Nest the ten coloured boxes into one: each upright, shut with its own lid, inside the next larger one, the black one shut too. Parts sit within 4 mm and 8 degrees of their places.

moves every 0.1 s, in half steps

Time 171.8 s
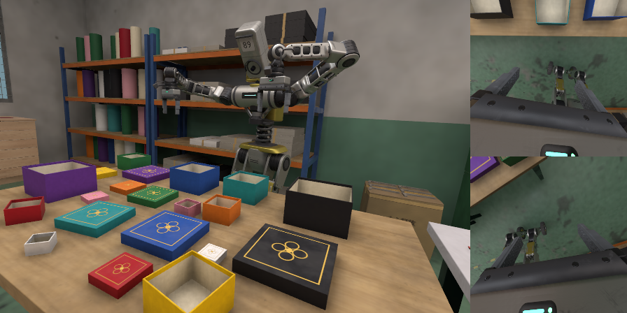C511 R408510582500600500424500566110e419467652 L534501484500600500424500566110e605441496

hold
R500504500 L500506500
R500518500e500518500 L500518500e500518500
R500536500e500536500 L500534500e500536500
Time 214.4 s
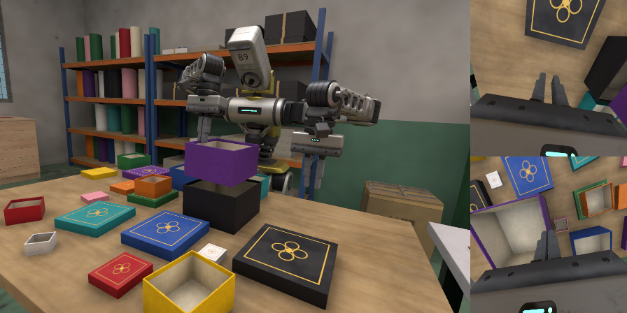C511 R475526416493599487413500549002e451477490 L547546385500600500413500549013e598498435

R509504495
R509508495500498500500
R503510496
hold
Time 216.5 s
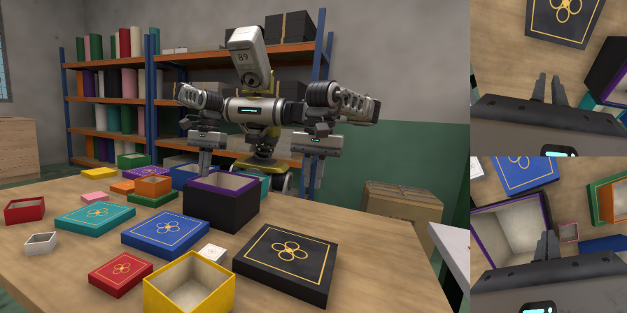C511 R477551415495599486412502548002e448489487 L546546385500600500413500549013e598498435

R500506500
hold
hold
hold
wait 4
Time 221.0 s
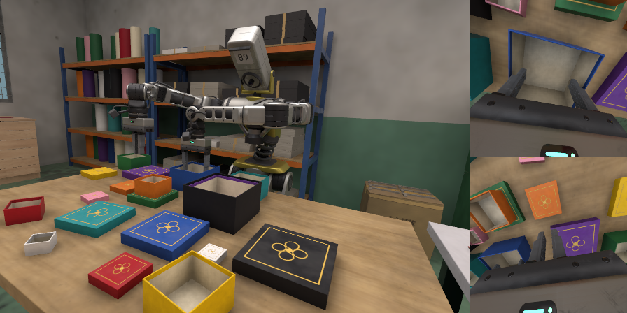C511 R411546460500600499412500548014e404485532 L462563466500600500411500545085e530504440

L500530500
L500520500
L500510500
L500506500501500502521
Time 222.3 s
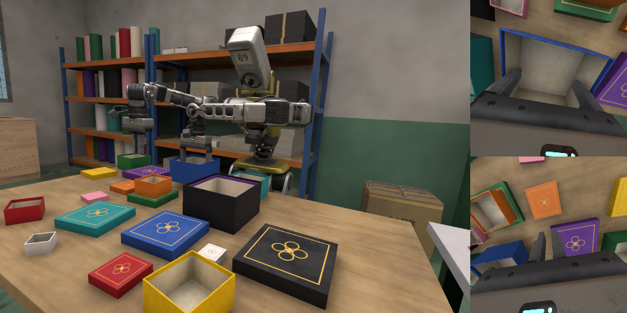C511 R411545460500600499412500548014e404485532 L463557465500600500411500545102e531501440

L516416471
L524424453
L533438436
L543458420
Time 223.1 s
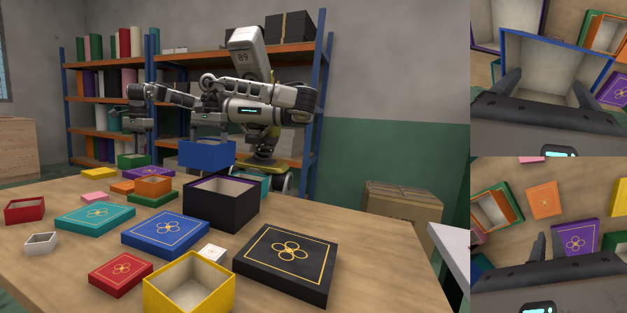C511 R411546460500600499412500548014e404485532 L477537438500600500411500546102e550492432

L549502402500502500500
L549504407
L546506413
L537506430499500498500
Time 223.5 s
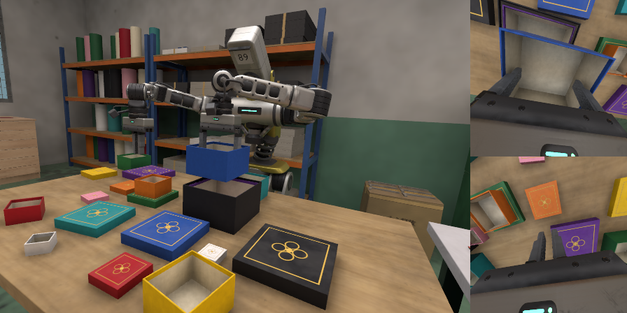C511 R411546460500600499412500548014e404485532 L488538415499600501412499547102e559494430

L527508449
L517508468
L508506482
L503504494
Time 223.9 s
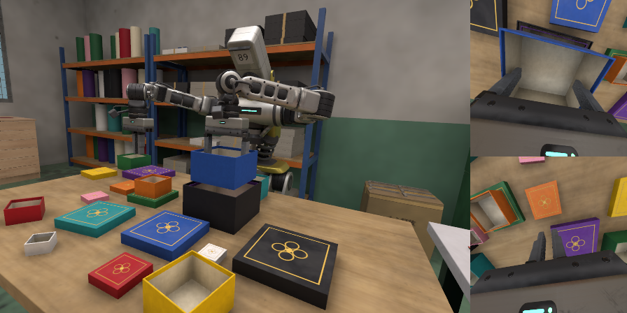C511 R411546460500600499412500548014e404485532 L492540407500600500412500547102e560495430

L501504497
L500504500
hold
hold
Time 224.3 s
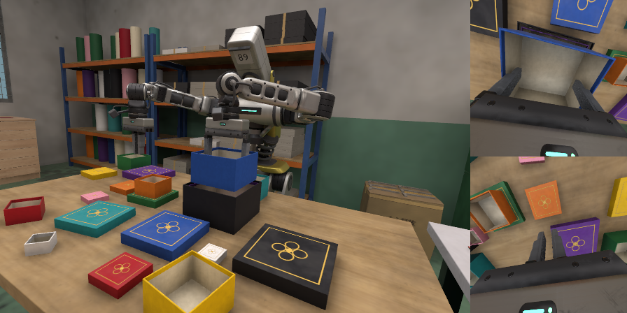C511 R411546460500600499412500548014e404485532 L493541407500600500412500547102e560495430

hold
hold
L500512500501500502500
L500528500
L500548500
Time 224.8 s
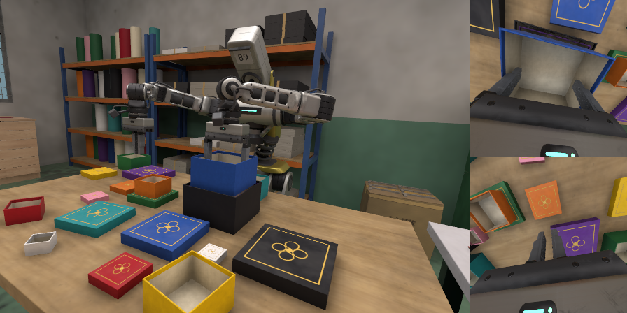C511 R411546460500600499412500548014e404485532 L492545407499600501412499547102e561497429

L500560500e504524498
L500568500e502526499
L500568500e500530500
L500558500e503526501
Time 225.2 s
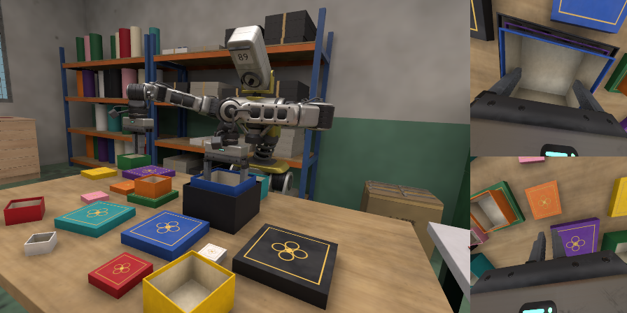C511 R411546460500600499412500548014e404485532 L492559407500600501412499547102e561503429

L500542500
L500528500
L500518500
L500512500
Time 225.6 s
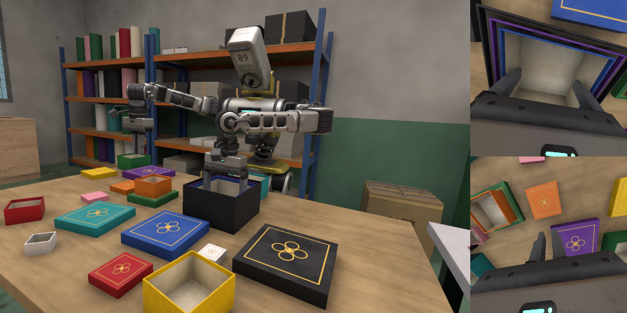C511 R411546460500600499412500548014e404485532 L492565407499600501412499547102e561506429

L500506500
hold
hold
L500500500503500501490
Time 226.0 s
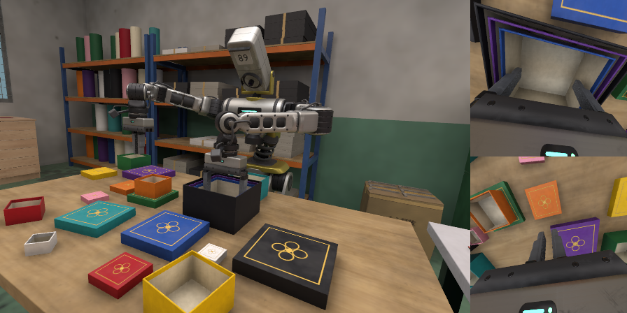C511 R411546460500600499412500548014e404485532 L492565407500600500412500547102e561506430

L500498500
L500488500
L500474500
L500450500
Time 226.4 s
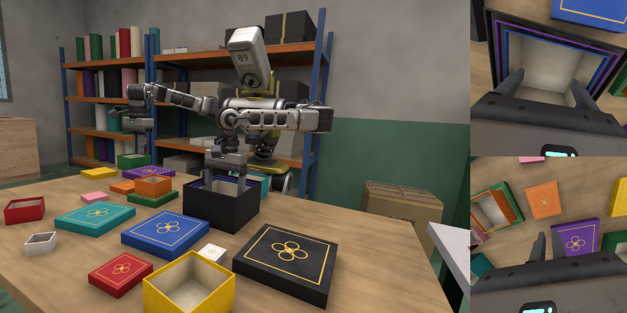C511 R411546460500600499412500548014e404485532 L492563407499600501412499547092e561505429

L503432505
L513428527
L523442551499500498489
L533468573e545480498
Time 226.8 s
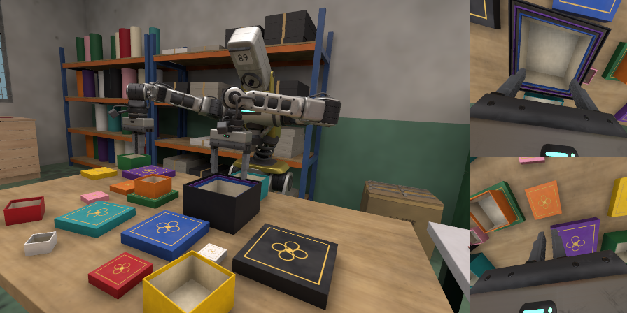C511 R411546460500600499412500548014e404485532 L496548414499600500412499547081e565499429

L539494588e555492500
L543506595e556500501
L543508595
L541510592502502499500
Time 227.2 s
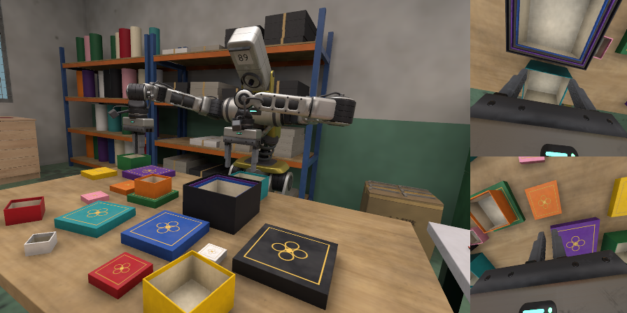C511 R411546460500600499412500548014e404485532 L505548434500600500412500547081e576498429

L536510583
L527512563
L519514542
L511512524
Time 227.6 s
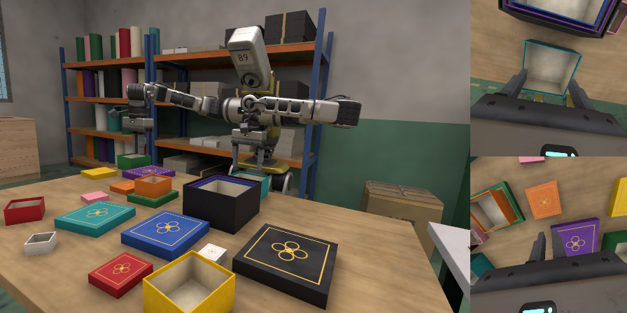C511 R411546460500600499412500548014e404485532 L511551446500600500412500548081e581500430

L505510513
L501508506
L501506502
L500504500
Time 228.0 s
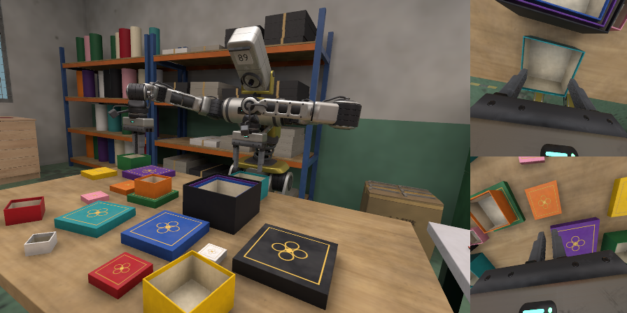C511 R411546460500600499412500548014e404485532 L511552447500600501412500548081e581501430

hold
hold
L500500500
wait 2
L500514500
L500528500497500499500
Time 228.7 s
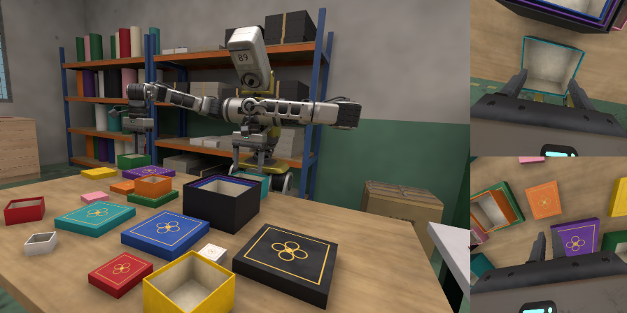C511 R411546460500600499412500548014e404485532 L511554447500600501412500548081e581501430

L500538500
L500540500
L500532500
L500522500
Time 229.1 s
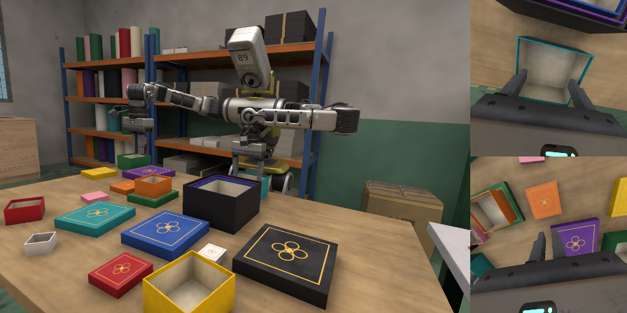C511 R411546460500600499412500548014e404485532 L511561447500600500412501548081e581505430

L500512500
L500508500500500500520
L500506500
hold
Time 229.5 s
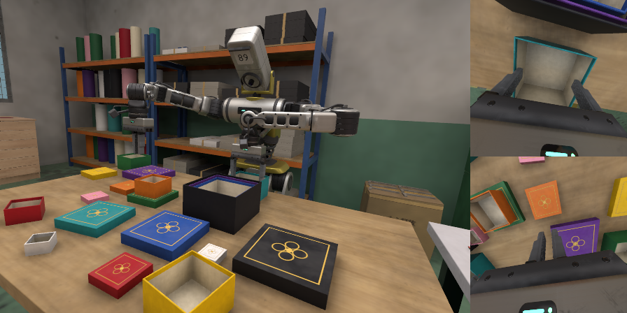C511 R411546460500600499412500548014e404485532 L511563447500600500412500548098e581506430

hold
L500500500
L500492500
L500478500e502484499
L500452500e504468498
L499432498
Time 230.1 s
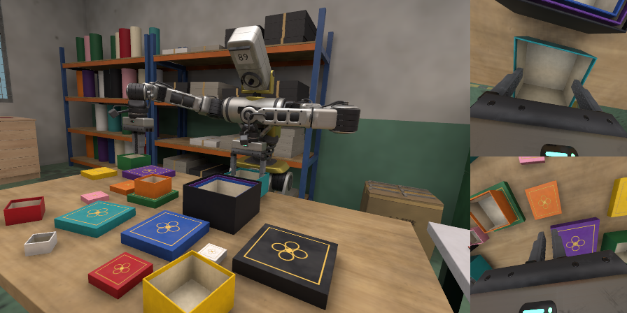C511 R411545460500600499412500548014e404485532 L511560447500600500412500548098e581503430

L498420496
L494416489
L486420471
L478432451
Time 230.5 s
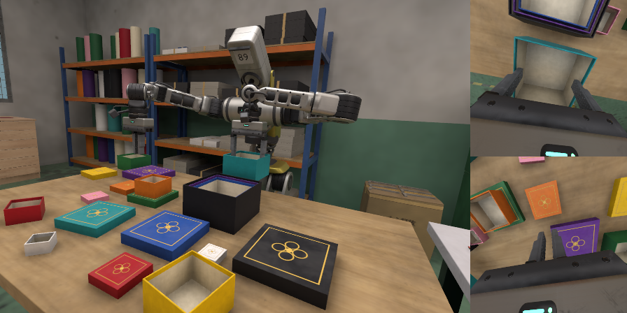C511 R411546460500600499412500548014e404485532 L510541444500600500412500548098e580495430

L469454430
L463476415
L459492408
L458502407e456494499
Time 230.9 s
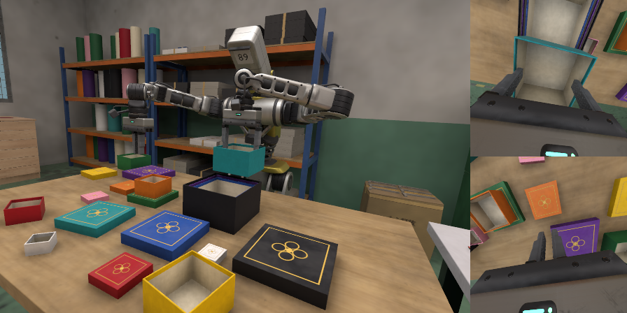C511 R411546460500600499412500548014e404485532 L502534427500600500412500548098e573493429

L460508410
L465508419
L473512437
L480512456
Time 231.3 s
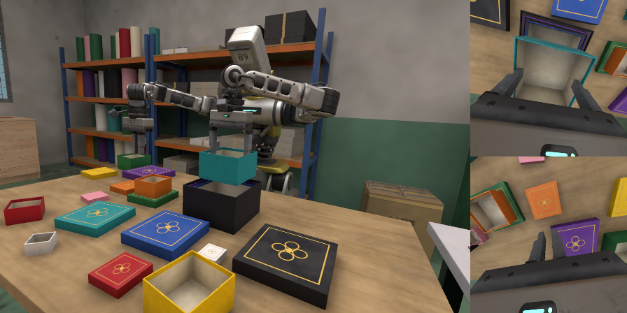C511 R411546460500600499412500548014e404485532 L494536410500600500412500548098e563493430

L488512474
L493510488
L497508495
L499506498
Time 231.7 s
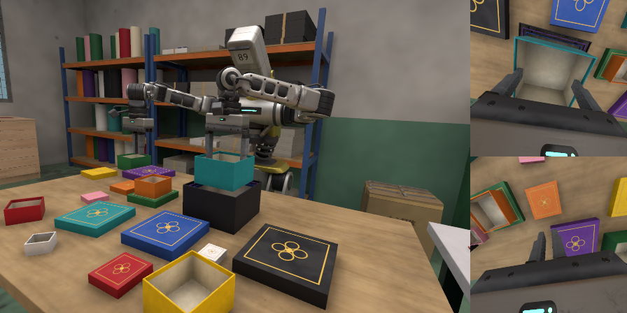C511 R411546460500600499412500548014e404485532 L493538407500600500412500548098e560493430

hold
L500502500
hold
hold
hold
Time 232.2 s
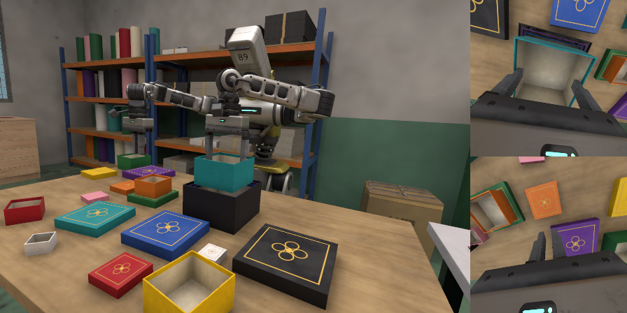C511 R411546460500600499412500548014e404485532 L492539407500600500412500548098e560494430

L500510500
L500524500
L500544500
L500558500
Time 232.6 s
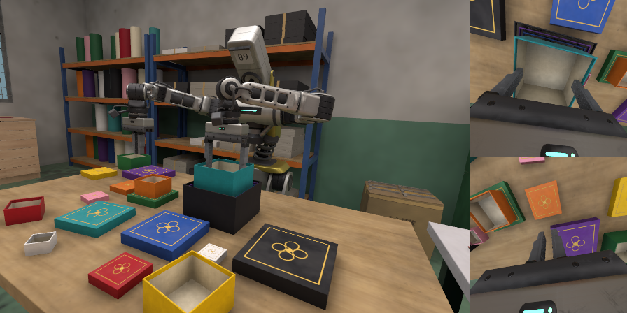C511 R411546460500600499412500548014e404485532 L492545407500600500412500548098e561496430

L500564500
L500562500e502524499
L500550500e500518500
L500536500e500516500
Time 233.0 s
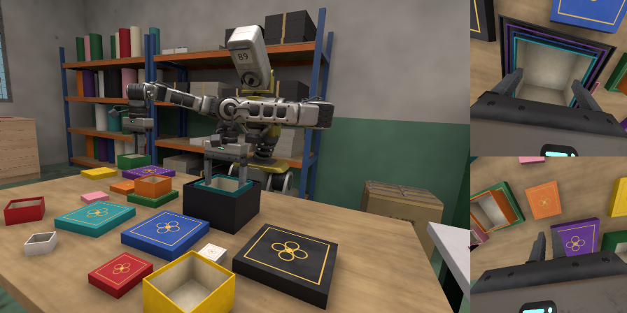C511 R411545460500600499412500548014e404485532 L492557407500600500412500548098e561502429

L500524500e500508500
L500516500
L500508500
hold
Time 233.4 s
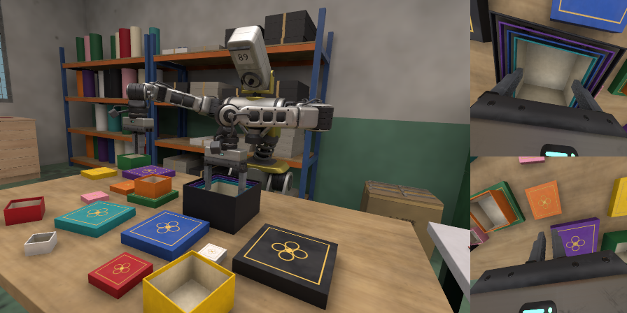C511 R411546460500600499412500548014e404485532 L492561407500600500412500548098e561504429

L500502500
hold
hold
R495500512500500500540 L500500500500500500490
R488502525500500500540 L500498500
